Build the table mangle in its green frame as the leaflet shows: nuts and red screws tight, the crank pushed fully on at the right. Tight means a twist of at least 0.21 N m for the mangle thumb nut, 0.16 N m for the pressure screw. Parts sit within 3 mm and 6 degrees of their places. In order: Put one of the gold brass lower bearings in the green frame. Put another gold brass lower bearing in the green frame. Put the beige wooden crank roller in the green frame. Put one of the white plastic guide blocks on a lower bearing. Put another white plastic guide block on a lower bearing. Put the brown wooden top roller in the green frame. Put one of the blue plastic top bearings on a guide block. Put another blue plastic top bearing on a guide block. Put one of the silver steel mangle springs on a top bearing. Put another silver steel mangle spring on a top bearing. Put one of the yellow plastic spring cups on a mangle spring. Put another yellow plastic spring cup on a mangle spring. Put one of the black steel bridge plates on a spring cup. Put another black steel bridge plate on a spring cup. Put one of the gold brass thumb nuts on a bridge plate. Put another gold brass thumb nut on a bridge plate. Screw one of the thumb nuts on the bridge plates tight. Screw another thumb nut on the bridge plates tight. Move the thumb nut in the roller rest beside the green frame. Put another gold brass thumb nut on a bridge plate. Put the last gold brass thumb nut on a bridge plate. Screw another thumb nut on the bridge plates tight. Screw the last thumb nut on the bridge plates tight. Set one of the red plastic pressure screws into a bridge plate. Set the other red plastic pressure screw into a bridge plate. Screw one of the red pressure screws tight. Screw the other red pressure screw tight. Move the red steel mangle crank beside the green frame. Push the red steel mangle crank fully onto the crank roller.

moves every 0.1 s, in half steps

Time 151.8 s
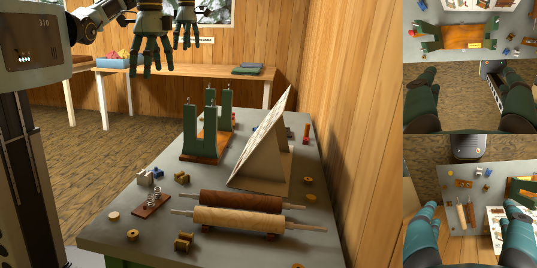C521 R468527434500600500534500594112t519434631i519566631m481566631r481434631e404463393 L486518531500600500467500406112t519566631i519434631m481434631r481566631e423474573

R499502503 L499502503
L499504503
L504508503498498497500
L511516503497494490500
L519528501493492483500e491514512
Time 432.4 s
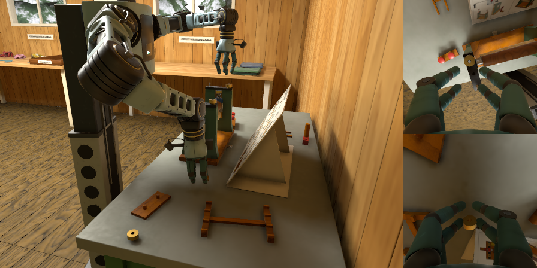C521 R497611447511599502505498600006t518488629i519510628m481518631r481481631e455523386 L526547571500600500445500417032t519524631i519476631m481477631r481524631e476497628

Rt500505498i500492496
hold
Rt500497501i500504502m500488496r500512496
Rt500492503i500512504m500496499r500504499
Ri500511504
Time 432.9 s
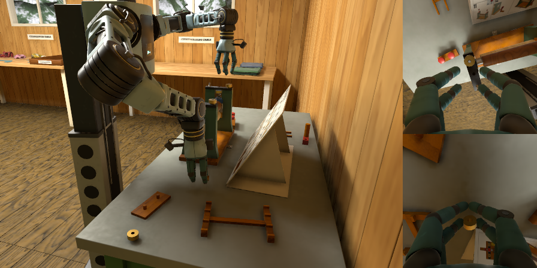C521 R497611447511599502505498600002t519489628i519507627m481519631r481481631e455523386 L526547571500600500445500417032t519524631i519476631m481477631r481524631e476497628

Rt500498501i500504501m500491497r500509497
Rt500506498i500492497m500483494r500517494
Rt500509496i500487495m500480492r500520492
hold
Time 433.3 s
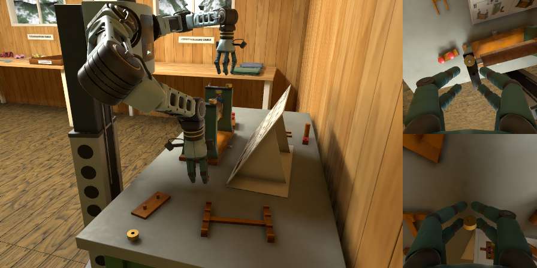C521 R497611447511599502505498600005t519488629i519510627m481518631r481482631e455523386 L526547571500600500445500417032t519524631i519476631m481477631r481524631e476497628

Rt500503498i500494497
Rt500500501i500499499m500483493r500517493
Rt500494503i500509504m500493498r500507498
Rt500492503i500512505m500496499r500504499
Rt500494502i500508503m500494498r500506498
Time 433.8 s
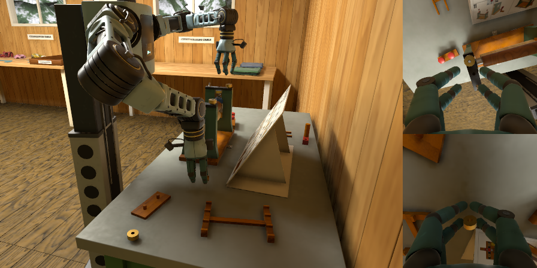C521 R497611447511599502505498600003t519489629i519507627m481519631r481481631e455523386 L526547571500600500445500417032t519524631i519476631m481477631r481524631e476497628

Rt500502499i500497499m500486495r500514495
Rt500508496i500488494m500480491r500520492
Rm500480492
Rt500505498i500492496m500481492
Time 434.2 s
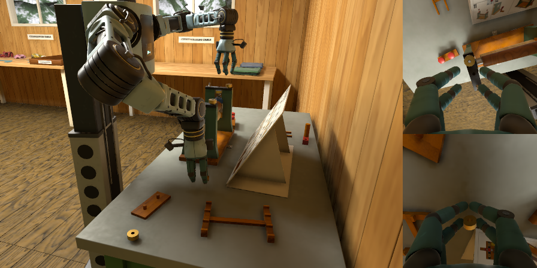C521 R497611447511599502505498600000t519491627i519505626m481518631r481482631e455523386 L526547571500600500445500417032t519524631i519476631m481477631r481524631e476497628

Rt500502500i500497499
Rt500496502i500505502m500489496r500511496
Rt500492503i500512505m500496499r500504499
Ri500511504
Rt500499501i500502502m500490497r500510497
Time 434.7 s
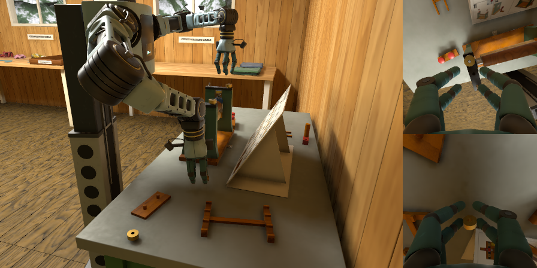C521 R497611447511599502505498600013t519484630i519513629m481519631r481481631e455523386 L526547571500600500445500417032t519524631i519476631m481477631r481524631e476497628

Rt500507497i500491496m500482493r500518493
Rt500509496i500487494m500480492r500520492
Rt500506497i500490495m500481492
Ri500495498
Rt500499501i500500501m500484494r500516494
